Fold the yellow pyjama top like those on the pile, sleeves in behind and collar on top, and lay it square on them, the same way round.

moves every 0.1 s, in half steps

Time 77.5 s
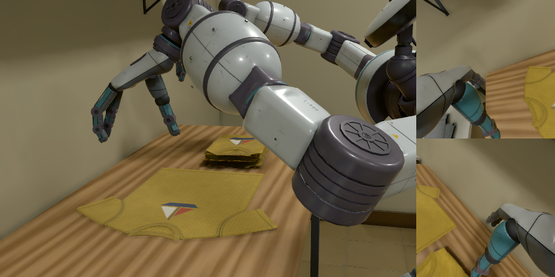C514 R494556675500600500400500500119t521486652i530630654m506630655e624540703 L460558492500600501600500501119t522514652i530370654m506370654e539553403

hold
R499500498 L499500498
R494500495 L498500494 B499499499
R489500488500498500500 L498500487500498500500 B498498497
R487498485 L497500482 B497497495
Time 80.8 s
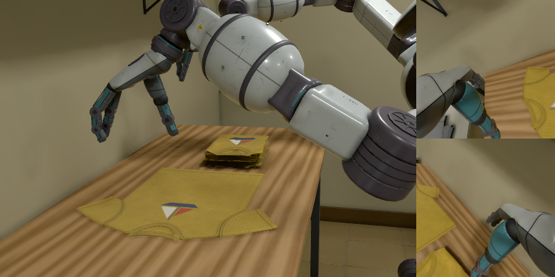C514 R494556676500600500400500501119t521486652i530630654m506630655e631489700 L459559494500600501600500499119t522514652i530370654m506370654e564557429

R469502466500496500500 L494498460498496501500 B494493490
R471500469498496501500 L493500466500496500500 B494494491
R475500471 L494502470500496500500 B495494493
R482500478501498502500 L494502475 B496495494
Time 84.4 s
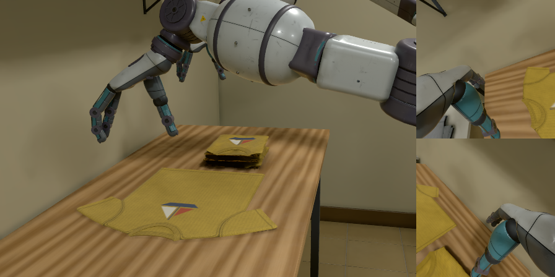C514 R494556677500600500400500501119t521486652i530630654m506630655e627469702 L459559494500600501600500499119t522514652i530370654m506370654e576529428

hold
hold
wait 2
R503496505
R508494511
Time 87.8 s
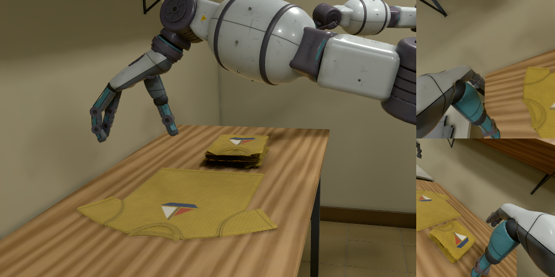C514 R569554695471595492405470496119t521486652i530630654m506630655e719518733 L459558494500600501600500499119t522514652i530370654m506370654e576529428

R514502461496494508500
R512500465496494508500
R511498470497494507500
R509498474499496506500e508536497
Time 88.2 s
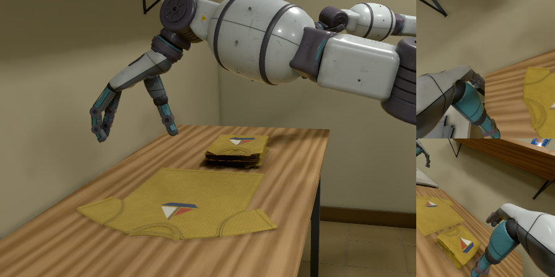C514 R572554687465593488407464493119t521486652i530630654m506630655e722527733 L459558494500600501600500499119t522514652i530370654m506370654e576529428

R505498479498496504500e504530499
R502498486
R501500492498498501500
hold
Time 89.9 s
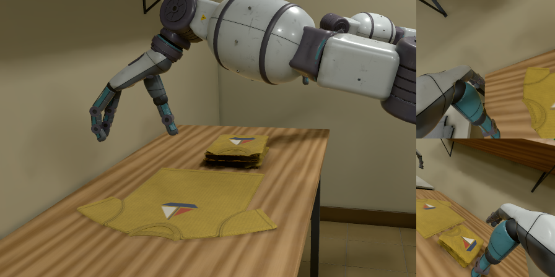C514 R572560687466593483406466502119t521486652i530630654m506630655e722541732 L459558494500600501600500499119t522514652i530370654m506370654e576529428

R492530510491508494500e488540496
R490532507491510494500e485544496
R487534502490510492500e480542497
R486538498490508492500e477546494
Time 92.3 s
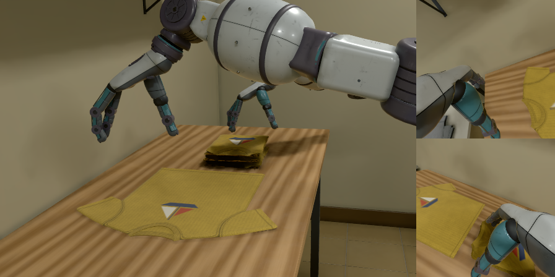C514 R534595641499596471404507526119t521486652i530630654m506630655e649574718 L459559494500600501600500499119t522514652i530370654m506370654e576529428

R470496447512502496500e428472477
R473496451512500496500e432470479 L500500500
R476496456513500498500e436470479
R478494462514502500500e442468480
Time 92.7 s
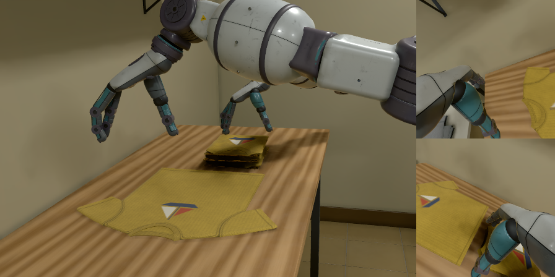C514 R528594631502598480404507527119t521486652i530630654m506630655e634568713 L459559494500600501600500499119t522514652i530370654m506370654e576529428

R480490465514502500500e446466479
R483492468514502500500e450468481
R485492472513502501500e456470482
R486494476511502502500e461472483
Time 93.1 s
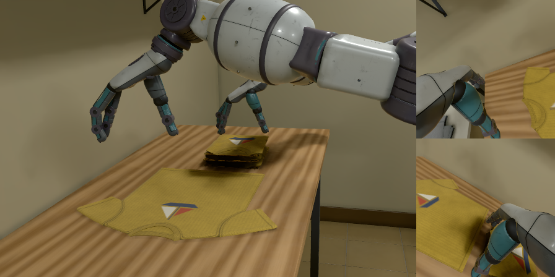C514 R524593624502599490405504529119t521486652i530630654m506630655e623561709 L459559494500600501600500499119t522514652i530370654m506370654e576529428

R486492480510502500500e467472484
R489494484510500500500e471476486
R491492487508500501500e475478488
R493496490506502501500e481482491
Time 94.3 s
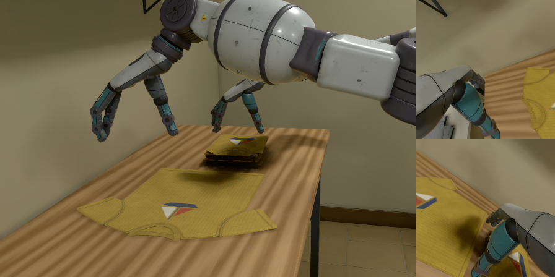C514 R520591620500600500405500531119t521487652i530629654m506630654e614553705 L459559495500600501600500499119t522513652i530371654m506370654e576529428

R500510500t500509501i500491501m500491500 L519522516500504500500t500491501i500509501m500509500
R500512500t500510501i500490500m500489500 L522528521500504500500t500490501i500510500m500511500
R500514500t500511500i500490500m500489500 L528536527500504500500t500489500i500510500m500511500
R500518500t500511500i500490500m500489500 L533542530500506500500t500489500i500510500m500511500
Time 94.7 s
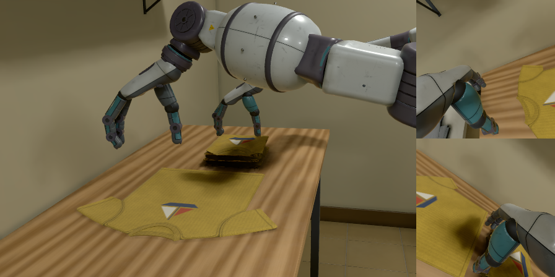C514 R521593620500600500405500531098t522499653i530617655m506618654e614555705 L464565499500600500600500497098t522501653i530383655m506383654e578531426

R500520500t500511500i500490500m500489500 L535546532500508500500t499489500i500510500m500511500
R500522500t500511500i500489500m500489500 L536550534500508500500t499489500i500511500m500511500
R500524500t500511500i500489500m500489500 L535550532500506500500t500489500i500511500m500512500e511504492
R500524500t500510500i500489500m500489500 L533550530502508499500t500490500i500511500m500512500e510504493
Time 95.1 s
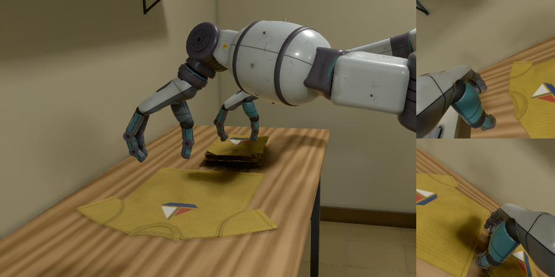C514 R521598620500600500405500531072t522512653i530604655m506604654e615557704 L472575506499600500600501491071t521488653i530396655m506396654e581533424

R500522500t500510500i500490500m500489500 L531548527502508499500t500491500i500510500m500511500e508506494
R502524499t500508500i500495500m500495500 L530554525499508498500t500492500i500505500m500505500e507510495
R500520500t500502500i500496500m500496500 L527548525500508500500t500498500i500504500m500503500
R500522500t500502500 L526548523502506499500t500498500
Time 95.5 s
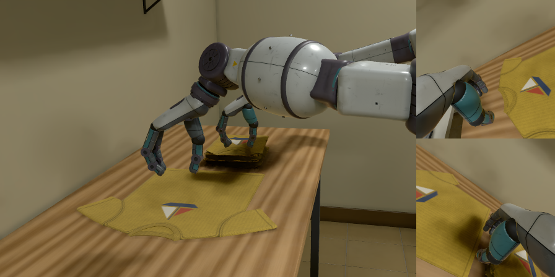C514 R520602620500600500405500531053t522522653i530595655m506595654e616559704 L478585512500600500599500485053t521479653i530405655m506406654e583534423

R500524500i500497500 L524550520500506500500i500503500
R500522500t500506499i500495499m500497499 L520548518500508500500t500494499i500505499m500503499
R500522500t499500500i500499500m500499500 L520548518500508500500t500500499i500501500m499500500
R500522500t499500500i500501500 L517546517500508500500t500499500i500499500m499500500
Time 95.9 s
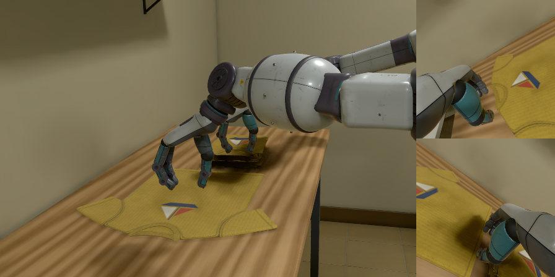C514 R520607620500600500405500531046t521524653i530590654m506592654e617562704 L483596516500600500598500480046t521476653i530410654m506408654e584537423

R500524500t500498500m500501500 L516548513500508500500m500499500
R500524500m500501500e503506500 L512548511502508499500
R500522500i500501500 L511548509500506500500
R500520500 L509546509500506500500
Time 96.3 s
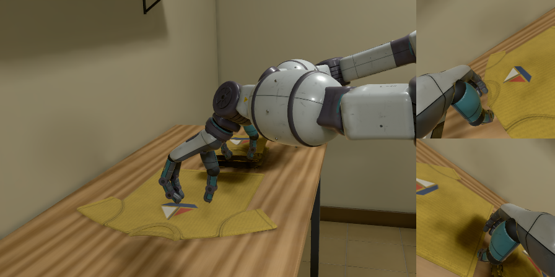C514 R520612620500600500405500531050t521523653i530593655m506593654e617564704 L486606518500600500597500475049t521477653i530407655m506407654e584540423

R501522502 L507544507500506500500e498504501
R500520500 L505538504500506500500
R500516500 L502532503500506500500
R500512500 L503528500500506500500
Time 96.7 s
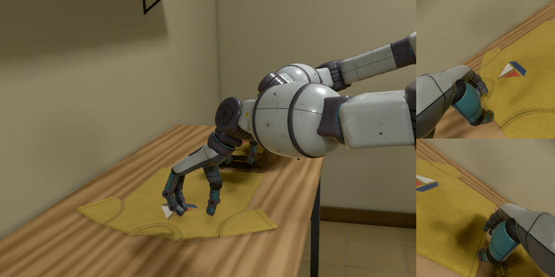C514 R520616620500600500405500531050t521523653i530593655m506593654e618566703 L487614520500600500596500471049t521477653i530407655m506407654e583541423

R500512500 L501522502
R500508500 L500514500
R500504500
L500502500
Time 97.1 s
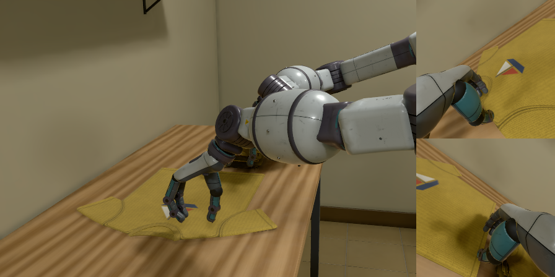C514 R520618620500600500405500531050t521523653i530593655m506593654e618567703 L487618520500600500595500469049t521477653i530407655m506407654e583542424

hold
L500500500500502500500
hold
hold
R500502500 L500502500
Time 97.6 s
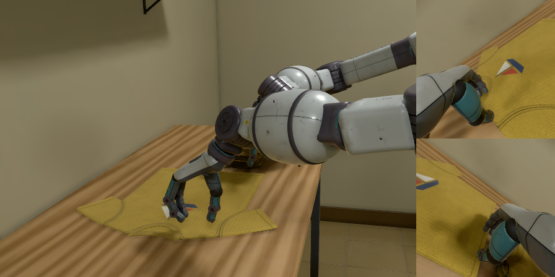C514 R520618620500600500405500531050t521523653i530593655m506593654e618567703 L487618520500600500595500468049t521477653i530407655m506407654e583542423

R500506500 L501506502
R500508497 L501510502501500502500
R500510497501500502500 L501512502
R499512496 L500514500
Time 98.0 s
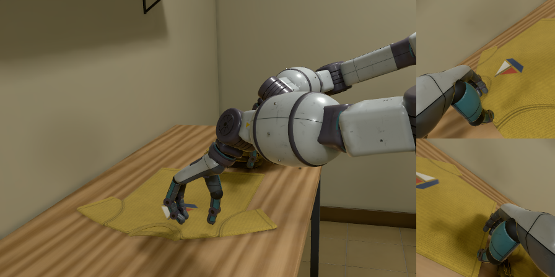C514 R520620619500600500405500531050t521523653i530593655m506593654e619568703 L487619520499600500595501468049t521477653i530407655m506407654e584543423

R498512497e499500498 L501514502
R499512498 L501512502
R499510498500500503500 L501512502501500502500
R500512497 L501514502
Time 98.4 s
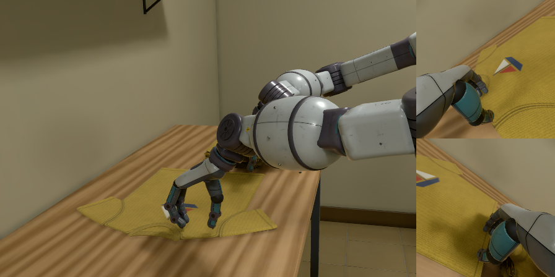C514 R520622619499600500405499531050t521523653i530593655m506593654e619569702 L487622520499600500595501468049t521477653i530407655m506407654e583544424

R499510496 L501512502
R500510497 L500510500
R499508498 L500508500
hold
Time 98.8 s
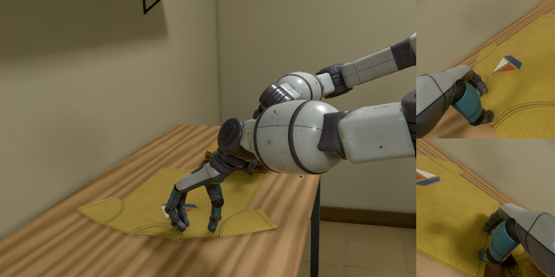C514 R520624618498600500405498531050t521523653i530593655m506593654e619570702 L487624520499600501595501468049t521477653i530407655m506407654e583544424

hold
hold
R500504500 L500502500
R500506500 L500506500
hold
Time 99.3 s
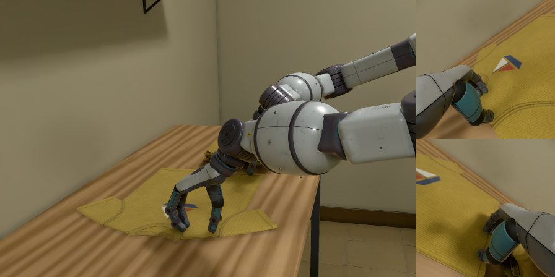C514 R520625618498600500405498531050t521523653i530593655m506593654e619570702 L487625521499600501595502468049t521477653i530407655m506407654e583545424

hold
hold
R500504500 L500502500
R500506500 L500506500
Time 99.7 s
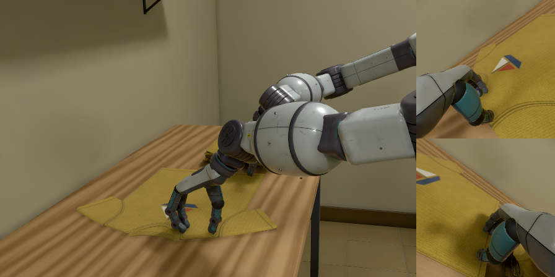C514 R520625618498600500405498531050t521523653i530593655m506593654e619570702 L487626521499600501595502468049t521477653i530407655m506407654e583545424

hold
hold
hold
R500504500 L500504500t500501500i500499500
R500506500 L500506500
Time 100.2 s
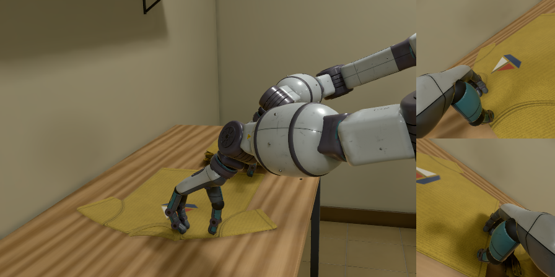C514 R520626618498600500405498531050t521523653i530593655m506593654e619571701 L487626521499600501595502468049t521477653i530407655m506407654e583545424

L500506500
Lt501501500
hold
Rt500500501
Rt500501500i500498500m500499500 Lt501499500i500501500m500501500
Rt500504500i500495500m500495500 Lt500496500i500505500m500504500
Rt500505500 L500504500
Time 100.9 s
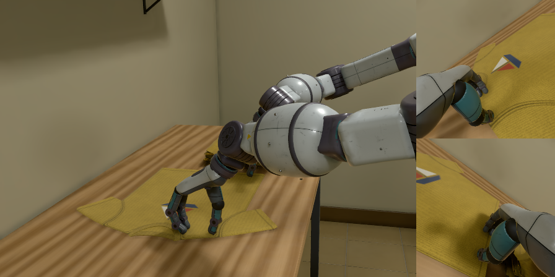C514 R520626618498600500405498531046t521524653i530591655m506591654e619571701 L488626521499600501595501468046t521476653i530409655m506409654e583545424

Ri500495500m500495500 Lt500496500i500505500m500504500
Rt500504500i500495500m500495500 Lt500496500i500505500m500504500
Rt500504500i500495500 Lt500496500i500505500m500504500
Rt500504500i500495500m500495500 Li500505500m500504500
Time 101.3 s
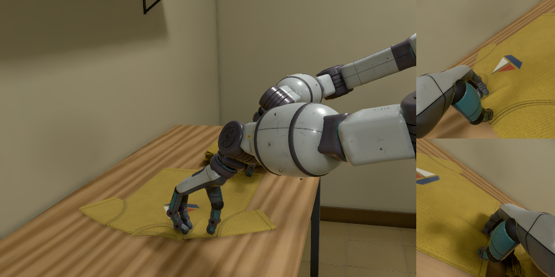C514 R520626618498600500405498531037t521528653i530585655m506585654e619571701 L488626521499600501595502468037t521472653i530414655m506414654e583545424

Rt500504500i500494500m500495500 Lt500496500i500505500m500504500
Rt500505500i500494500 Lt500496500i500505500m500504501
Rt500505500i500494500m500495500 Lt500496500i500506500m500504501
Rt500505500i500494500m500495500 Lt500496500i500506500m500504500
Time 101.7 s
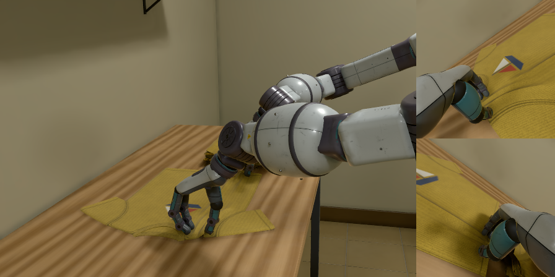C514 R520626618498600500405498531027t521532653i530579655m506580654e619571701 L488626521498600501595502468029t521469653i530420655m506418655e583545424

Rt500505500i500494500 Lt500495500i500506500m500506500
Rt500505500i500494500m500495500 Lt500495500i500506500m500506500
Rt500506500i500493500m500495500 Lt500495500i500506500m500505500
Rt500506499i500493499 Lt500495500i500507500m500506500
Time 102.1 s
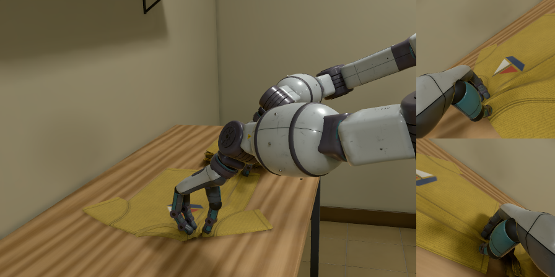C514 R520626618498600500405498531015t521538654i530572655m506574654e619571701 L487626521498600501595502468017t521464653i530426655m506425655e583545424

Rt500506500i500493499m500495500 L500506500500500500500t500495500i500507500m500505500
Rt500506500i500493499m500495500 Lt500495500i500507499m500505500
Ri500495500m500495500 Lt500495500i500508499m500506500
Rt500506500i500495500m500495500 Lt500495500i500507499m500506500
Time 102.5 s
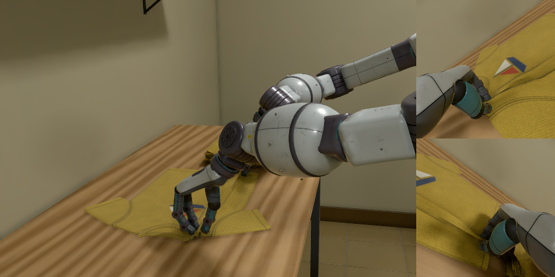C514 R520626618498600500405498531005t521542654i530566655m506568655e619571701 L487626521498600501595502468006t522459654i530434655m506431655e583545424

Rt500507500i500494500m500495500 Lt500494500i500506500m500506500
Rt500507499m500495500 Lt500493499i500505499m500506499
Rt500503499m500494500 Lt499495499m500506499
Rt501510497i500493497m500497498 L499506498t500486496i500509497m500505498
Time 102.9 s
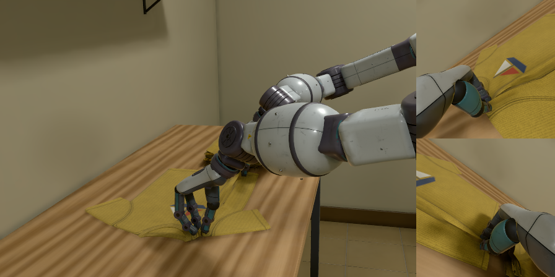C514 R520626618498600500405498531001t521543655i530564655m506564655e619571701 L487626521498600501595502468001t522458654i530438655m506436655e583545424

Rt502521494i499487495m500495497 Lt502475492i499515494m501508496
Rt503532489i499481492m500493495 Lt503467487i499521491m501510494
Rt504535486i498480491m501492495 Lt503467487
Lt503467487
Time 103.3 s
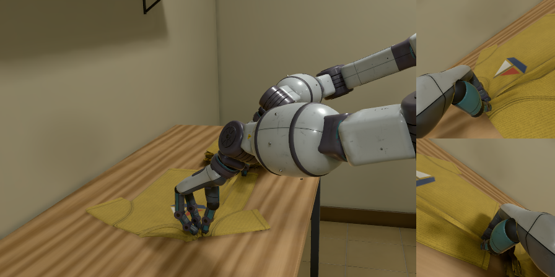C514 R520626618498600500405498531000t520544654i528563655m506563654e619571701 L488626521498600501595502468000t521457654i528438655m506437655e583545424

Rm501492496
Rt504533487 Lm501510495
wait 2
R500500500 L499500498
R500494500 L499494498
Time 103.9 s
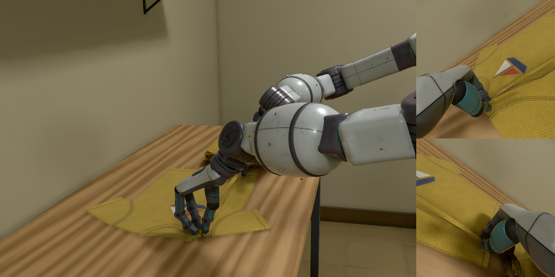C514 R520626618498600500405498531000t521546654i532562655m506563654e619571701 L488626521498600501595502468000t521457654i528438655m507437655e583545424

R498484501 L499486498
R498476501 L500476500
R500472500e493480505 L500470500
R502470499 L500470500
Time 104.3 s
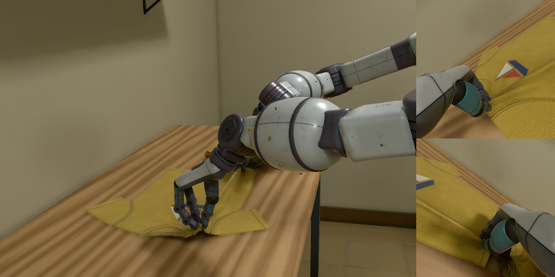C514 R520621618498600500405498531000t521546654i532562655m506563654e618569702 L487621521498600501595502468000t521457654i528438654m507438654e584544424

R500470500 L500470500499500498500
R500470500500500497500 L500472500
R498470501 L500470500
R500470500 L500470500
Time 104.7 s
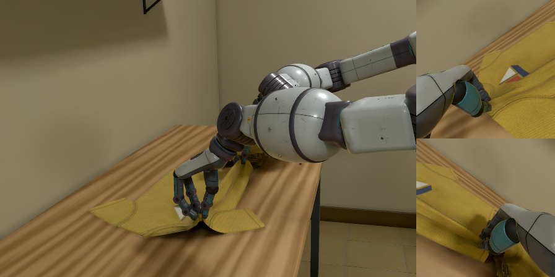C514 R520615618499600501405499531000t521546654i532562655m506563654e617565702 L487615521499600500595501468000t521457654i528438654m507438654e584542423

R502472499 L500468500499500498500
R500470500 L500470500
R498472501499500498500 L500472500
R500474500e495482503 L500474500e499486498
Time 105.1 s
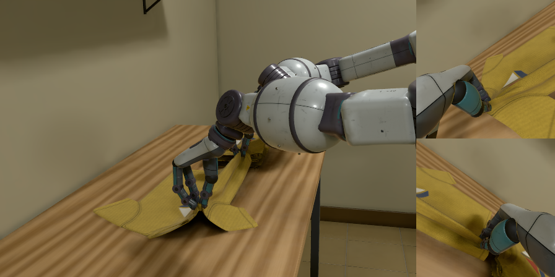C514 R520609618500600500405499531000t521546654i532562655m506563654e616563703 L487609520499600500595501468000t521457654i528438654m507438654e584540423

R500480500 L500478500
R500486500 L500486500
R500494500 L500494500
hold
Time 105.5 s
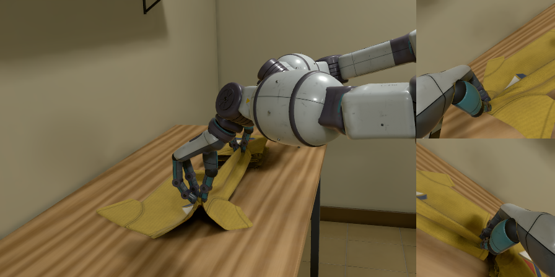C514 R520605618500600500405500531000t521546654i532562655m506563654e615561703 L487605521499600500595500468000t521457654i528438654m507438654e584539422

hold
hold
hold
R502494499 L500494500
R502486499 L502488499
